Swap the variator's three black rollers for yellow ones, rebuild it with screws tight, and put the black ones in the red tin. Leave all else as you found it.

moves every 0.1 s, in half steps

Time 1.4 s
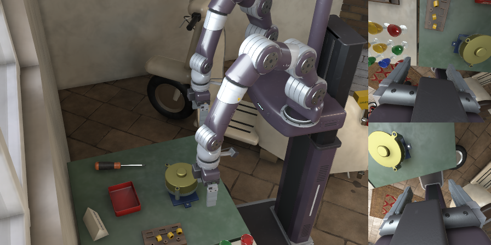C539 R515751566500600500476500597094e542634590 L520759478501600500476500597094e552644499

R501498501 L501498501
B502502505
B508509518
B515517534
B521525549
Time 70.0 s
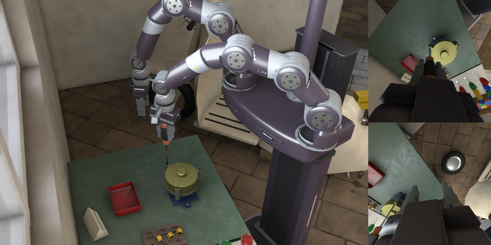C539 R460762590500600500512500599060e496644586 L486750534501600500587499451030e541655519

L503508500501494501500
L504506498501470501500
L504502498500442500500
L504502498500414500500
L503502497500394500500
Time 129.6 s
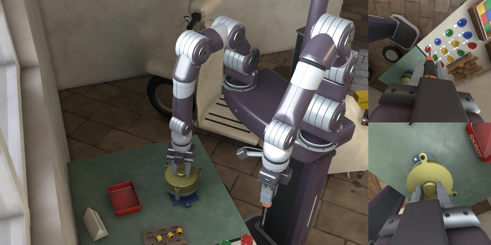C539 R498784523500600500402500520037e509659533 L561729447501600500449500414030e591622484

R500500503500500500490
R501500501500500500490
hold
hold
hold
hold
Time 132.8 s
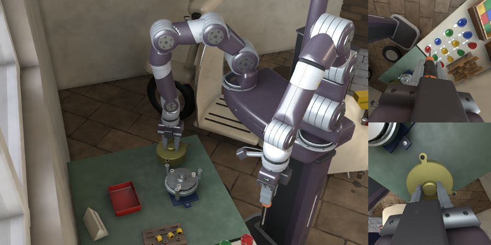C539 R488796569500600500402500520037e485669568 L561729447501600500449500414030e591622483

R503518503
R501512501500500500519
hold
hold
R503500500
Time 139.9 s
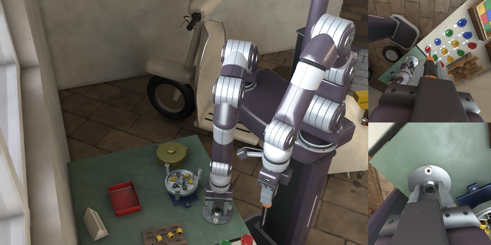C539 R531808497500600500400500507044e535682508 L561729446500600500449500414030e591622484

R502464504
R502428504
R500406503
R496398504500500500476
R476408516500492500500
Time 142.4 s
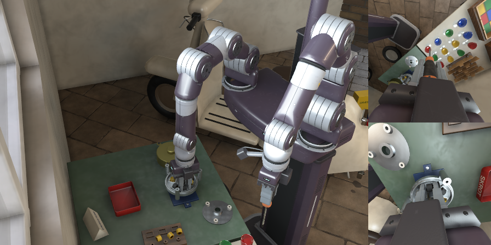C539 R501794514500600500405500468020e509668524 L561729447500600500449500414030e591622484

R501498501
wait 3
R500500503500500500496
hold
R501498501
hold
hold
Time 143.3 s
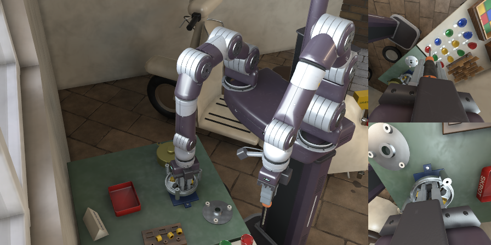C539 R501794514500600500405500468014e509668524 L561729447501600500449500414030e591622484

hold
R501468501
R499438501500502500500
R484430502500512500500
R466438501500526500500
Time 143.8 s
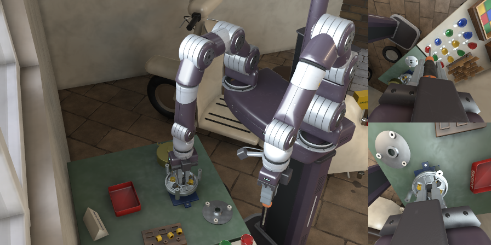C539 R499782514499600499403499474014e511659527 L561729447500600500449500414030e591622484

R438466499501546499500
R414494496500564500500
R404506497500572500500
R402506496500574500500
R404504497500574503500
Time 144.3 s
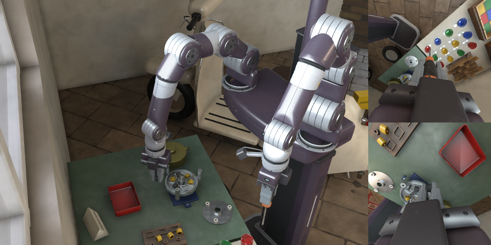C539 R474781513501600500407501536014e501661534 L561729447500600500449500414030e591622484

R404504497500572503500
R402506496500572503500
R402506496500574503500
R402512496499572501500
R409520497499568501500
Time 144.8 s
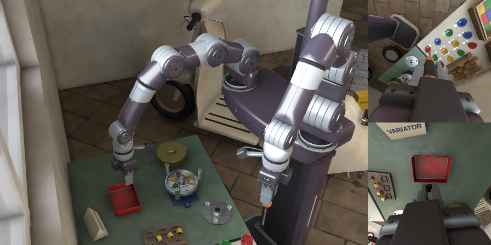C539 R447784512501600500451500587014e489674537 L561729447500600500449500414030e591622484

R442534498500544503500
R476544499500520503500
R494530500
hold
hold
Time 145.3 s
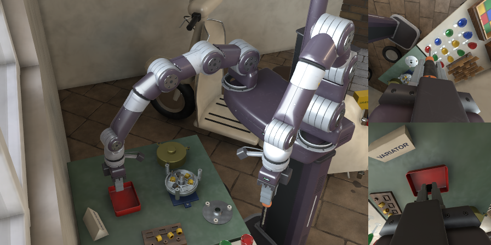C539 R442791512500600500465500594014e486686538 L561729447501600500449500414030e592622484

R503498500500500500500
hold
R501498501
hold
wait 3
R501498499
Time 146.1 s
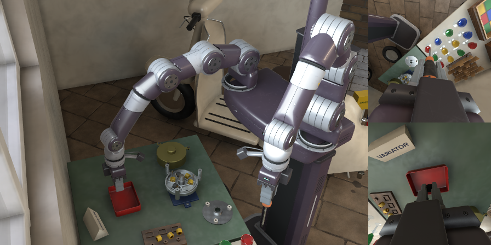C539 R442791511500600500465499594014e486686538 L561729447501600500449500414030e591622484

hold
hold
hold
R503518500
R506540497
R507550498500498500500
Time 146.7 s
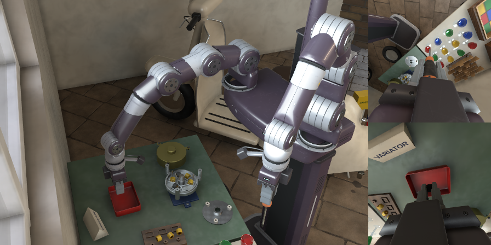C539 R442795511500600501465499594014e486691537 L561729447500600500449500414030e592622484

R504548498
R503542500
R501532501499500501510
R501518501499500501508
hold
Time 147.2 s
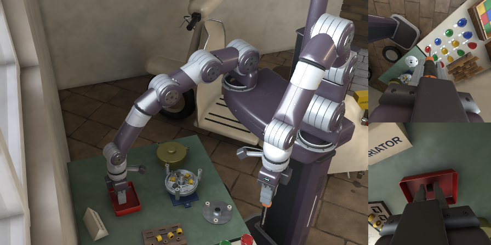C539 R442806510500600500465500593022e486701537 L561729447501600500449500414030e592622484

hold
hold
hold
R501466501
R501432501
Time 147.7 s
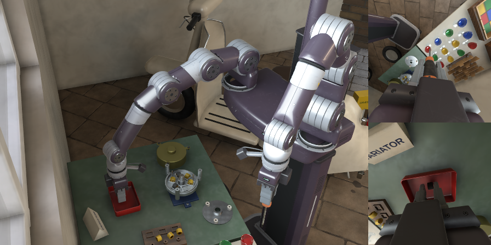C539 R442801510499600500465500593022e486698537 L561729447501600500449500414030e592622484

R501410501
R507404498
R525416482500494500500
R547436462501488499500
R565464446501486499500
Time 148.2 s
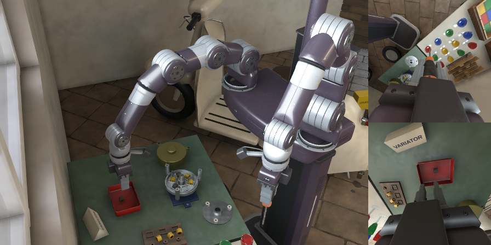C539 R449780504499600500459500591022e490676535 L561729447501600500449500414030e591622484

R575488438501484499500
R579498437500482497500
R579498434499482499500
R579498434500482500500
R579498437500482500500
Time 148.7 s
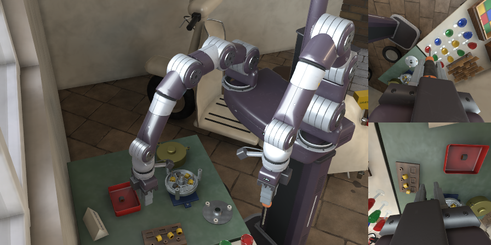C539 R470780485499600501445499583022e502673523 L561729447501600500449500414030e591622484

R577498435499482499500
R577500435499482499500
R573514440499482499500
R562530449499484499500
R537542469
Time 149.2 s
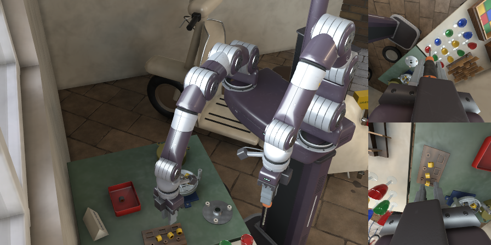C539 R489784469499600501432499573022e514678513 L561729446500600500449500414030e591622484

R512546490
R501530501
R499508504
hold
hold
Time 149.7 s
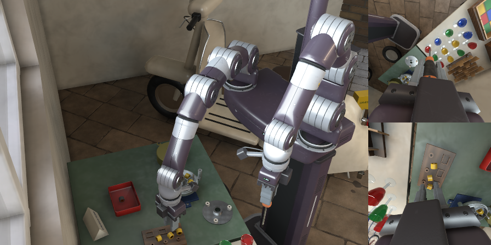C539 R490790469500600500432500573022e515683511 L561729447500600500449500414030e591622484

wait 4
R500498503
hold
hold
R496520502500508500500
R493542502500516500500
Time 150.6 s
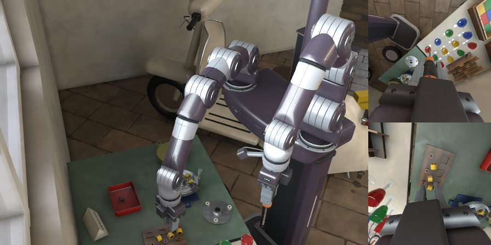C539 R489792468500600500434500575022e514685511 L561729447500600500449500414030e591622484

R494546503500514500500
R497542503
R499536501499502501500
R500528503
R501514501
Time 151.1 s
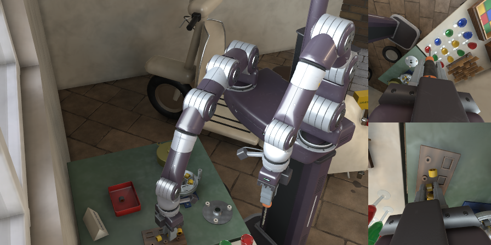C539 R488803468500600500439499579022e514696511 L561729447500600500449500414030e591622484

hold
hold
R500498503500500500489
hold
hold
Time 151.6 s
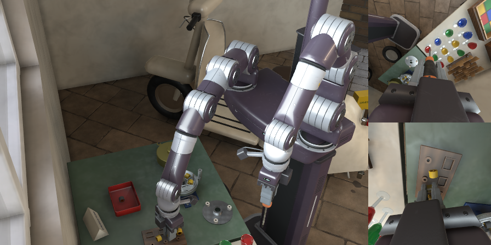C539 R488804468500600500439499579014e514697511 L561729447500600500449500414030e591622484

hold
hold
R500498503500500500496
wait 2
R502464504
R502428504
R505406510500494500500
R506402522500486500500
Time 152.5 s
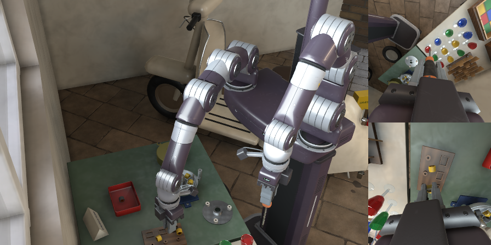C539 R489791469499600500438500578014e514684512 L561729446501600500449500414030e591622484

R513422551501464499500
R522450579501440499500
R527474594501430499500
R527490600503426500500
R527498600503424500500
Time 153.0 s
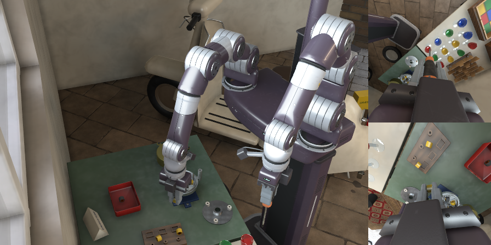C539 R494779489499600499407500536014e515663520 L561729447501600500449500414030e591622484

R527498600501424499500e492462529 Le500502500
R527500600501426499500
R527506594503430500500
R520528569501450501500
R511550538500472500500
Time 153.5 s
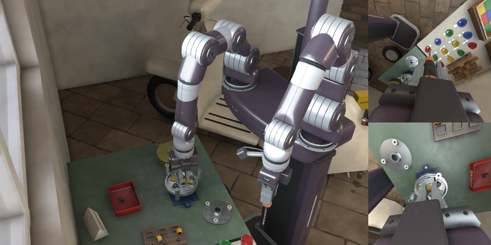C539 R501782512500600499404500473014e512658527 L561729447500600500449500414030e591622484

R505552515
R502544504500498500500
R501532501
R501522501
R503510503
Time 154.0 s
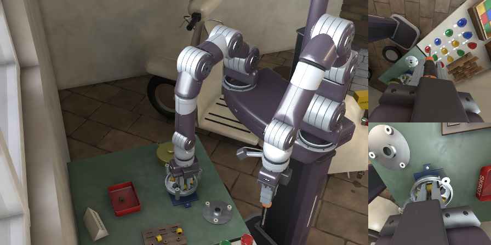C539 R501794514500600500405500468014e510668525 L561729447500600500449500414030e592622484

hold
hold
hold
R500498503500500500510
R500498503500500500505
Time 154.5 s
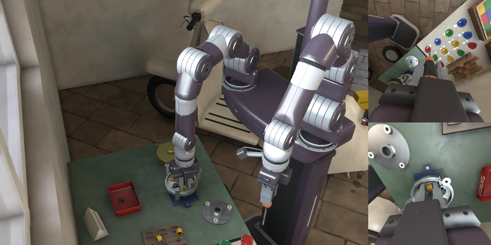C539 R502794514501600500405501468023e509668525 L561729447500600500449500414030e591622484

hold
hold
R499484501
R501458501
R499444501499510501500
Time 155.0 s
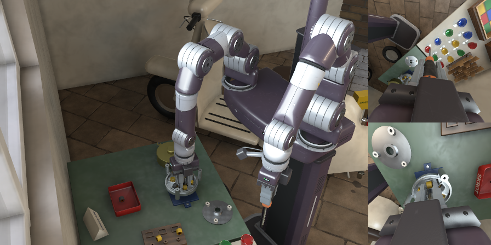C539 R501788514500600500405500469019e510664526 L561729447501600500449500414030e591622484

R492446503499530501500
R487464505500548500500
R483486506500558500500
R482496508500564500500
R483498506500566500500
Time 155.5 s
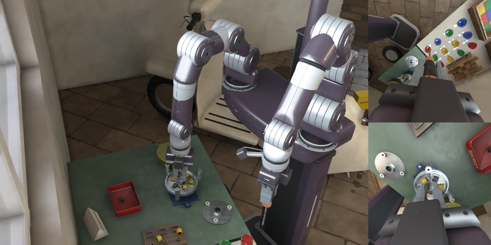C539 R497782515500600499402500520019e510658529 L561729447501600500449500414030e591622484

R483498506500566500500
R483500506500564500500
R486502506500556500500
R489506506500540500500
R493508504500524500500
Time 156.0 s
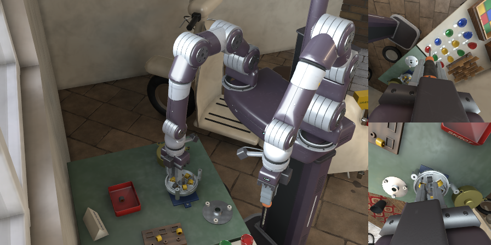C539 R493783516500600500423500564019e507659531 L561729447500600500449500414030e592622484

hold
hold
hold
hold
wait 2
R499524499
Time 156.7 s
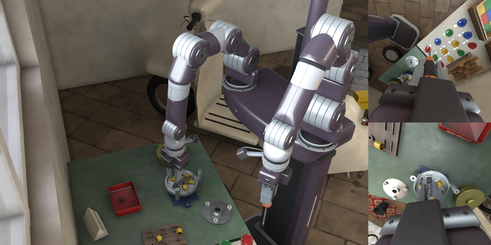C539 R492784516500600500425500566019e506659531 L561729447501600500449500414030e591622484

R499548499501502501500
R499548499
R500536500500500500500
R503518503
hold
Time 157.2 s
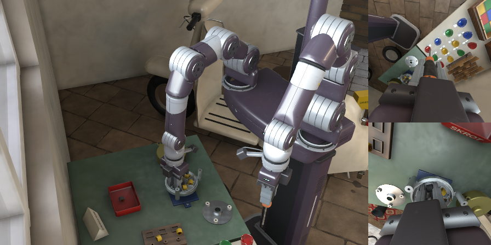C539 R492794516500600501425500566019e504669528 L561729447501600500449500414030e592622484

hold
R500498503499500501492
hold
hold
hold
hold
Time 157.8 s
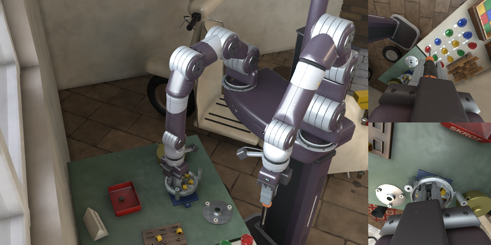C539 R492794516499600500425499566014e504669528 L561729447501600500449500414030e591622484

R501500501500500500496
hold
hold
R501468501
R497438500
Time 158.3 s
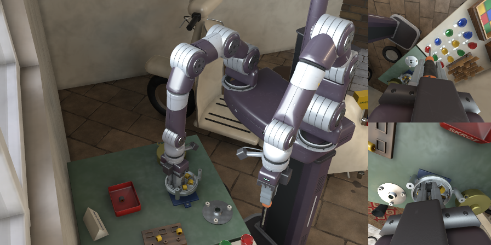C539 R492790516499600500425499566014e505667528 L561729447501600500449500414030e591622484

R483430498500506500500
R463440493501514499500
R432468485501524499500
R405496482500532500500
R395508481500536500500
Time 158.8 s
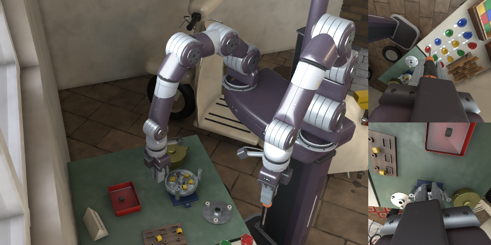C539 R475781512501600501440500580014e501661533 L561729447500600500449500414030e591622484

R393510479499536501500
R396514479499536501500
R406522480500532503500
R437536488500522503500
R472546495
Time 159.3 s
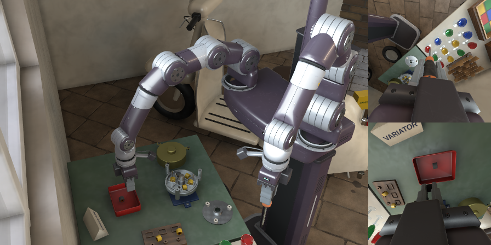C539 R452788508501600501464499593014e490678534 L561729447500600500449500414030e592622484

R493530499497502503500
R500508500
hold
hold
hold
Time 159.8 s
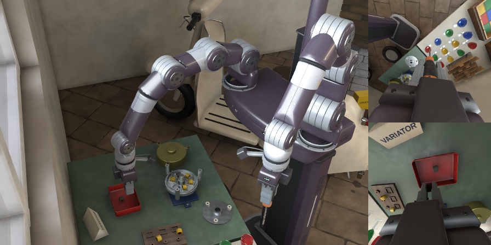C539 R451790507500600500464500593014e490681534 L561729447500600500449500414030e592622484

hold
hold
hold
R503498500
hold
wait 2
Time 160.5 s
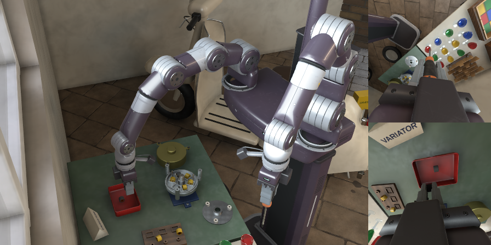C539 R451790507500600500464500593014e490681534 L561729447501600500449500414030e592622484

R500520500500502500500
R497540500500504500500
R497548500
R499548501
R501542501
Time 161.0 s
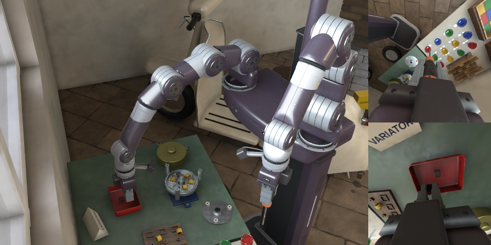C539 R450801507500600500466500594014e489692534 L561729447501600500449500414030e592622484

R501534501500502503510
R501518501501502501508
R501504501500500500500
hold
hold
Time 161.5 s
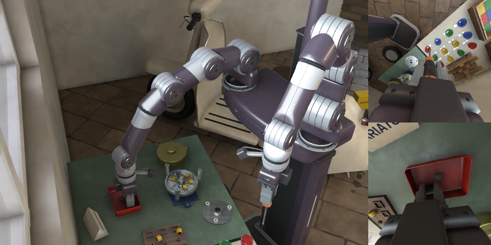C539 R450806507500600501466499594022e489696533 L561729447501600500449500414030e592622484

hold
hold
R501464501
R501426501
R503404500
R508400497
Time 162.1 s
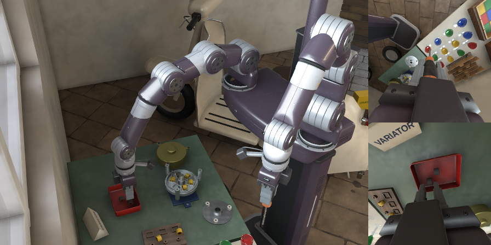C539 R450793507499600500466500594022e490684534 L561729447501600500449500414030e592622484

R532418478500504500500
R561444459501506499500
R579470445501508499500
R587490439500510500500
R589498438499510499500
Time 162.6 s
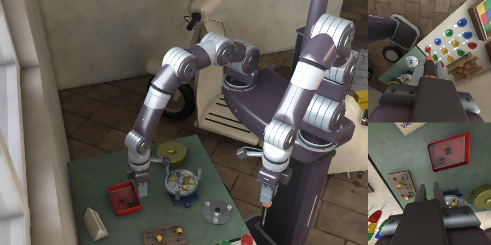C539 R466780495499600501472499596022e500670527 L561729447501600500449500414030e592622484

R589498438500510497500
R589498438500510497500
R589500438499510499500
R586512441499510499500
R576526448500508500500
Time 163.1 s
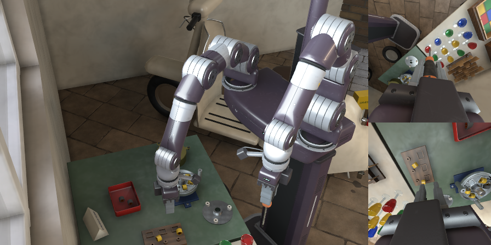C539 R490781477500600501482499598022e514671516 L561729447501600500449500414030e592622484

R547542467500506500500
R518550490
R503534500
hold
R500498503
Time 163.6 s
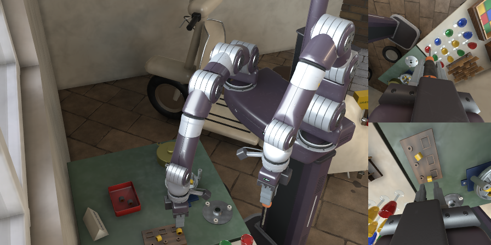C539 R496790473500600501484499599022e517679511 L561729447501600500449500414030e592622484

hold
hold
hold
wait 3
R502498504
hold
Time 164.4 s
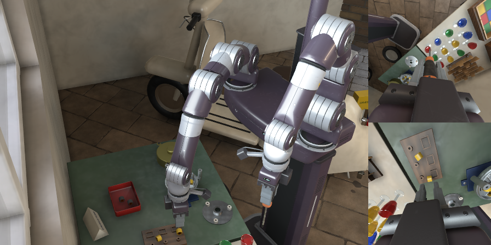C539 R496790473500600501484499599022e517679511 L561729447500600500449500414030e592622484

R499498504
hold
R500498503
R501502501
R500518503499502499500
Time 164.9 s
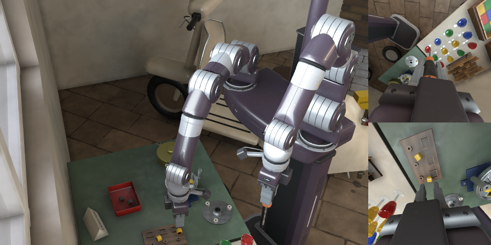C539 R496791473500600501484499599022e517679511 L561729447500600500449500414030e592622484

R497536503499504499500
R496544502499504501500
R499544501499504501500
R500536503
R500526503
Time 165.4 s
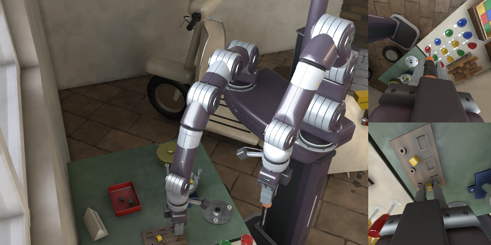C539 R496802473500600500487500599022e516689511 L561729446500600500449500414030e592622484

R501514501
hold
hold
R500498503500500500489
hold
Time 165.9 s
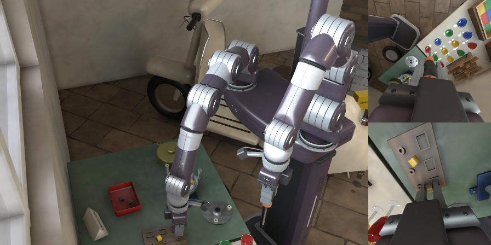C539 R496804473500600500487500599014e516691510 L561729447500600500449500414030e592622484

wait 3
R500498503500500500496
hold
hold
R500468503
R500436503
R502414507500498500500
